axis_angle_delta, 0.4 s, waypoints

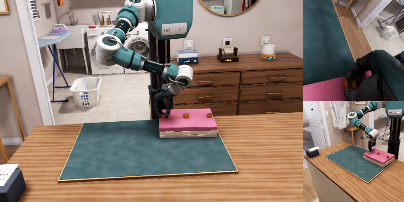R 361 -134 963, 0 0 -100, -86 -51 0, 16, tips 15 28 124, 24 59 125, 6 58 125, -10 43 56, -22 41 51. Base. Camera 1405 -462 1495, -89 24 -39, 27 96 -4

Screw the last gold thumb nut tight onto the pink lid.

position: 0.2 0.1 0.0; rotation: 0.00 0.01 -1.00 14.0; gripper: 0.1; thumb: 0.2 1.2 -0.3; index: -0.2 -0.8 -0.3; middle: 0.0 -0.4 -0.2; ring: 0.0 0.0 0.0; little: 0.1 -0.1 0.1
base: 0.0 0.0 0.0
